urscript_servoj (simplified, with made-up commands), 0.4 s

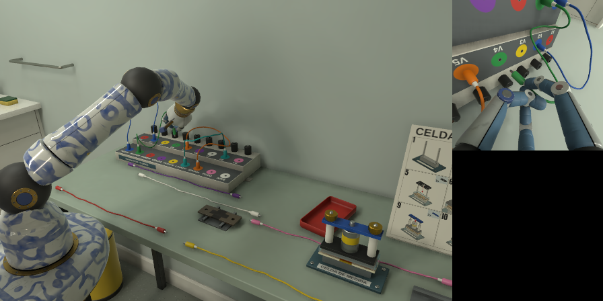R joints 25 57 45 74 16 34 -77, 725 163 138, 39 67 -63, 32 54 78, 8, tips 0 21 117, 7 -1 142, -8 -1 142. Torso joints 538. Base. Camera -261 -752 626, 75 52 -41, 55 -83 -5
servoj([0.4449, 0.9962, 0.7840, 1.3001, 0.2798, 0.5893, -1.3437])
rq_move(240)
set_thumb([0.000, 0.021, 0.117])
set_index([0.007, -0.001, 0.142])
set_middle([-0.008, -0.001, 0.142])
set_torso([0.538])
set_base([0.000, 0.000, 0.0000])

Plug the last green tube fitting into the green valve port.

servoj([0.4448, 1.0072, 0.7851, 1.3033, 0.2789, 0.5789, -1.3502])
rq_move(245)
set_index([-0.006, -0.001, 0.135])
set_middle([0.006, -0.002, 0.135])
set_base([0.000, 0.000, 0.0004])
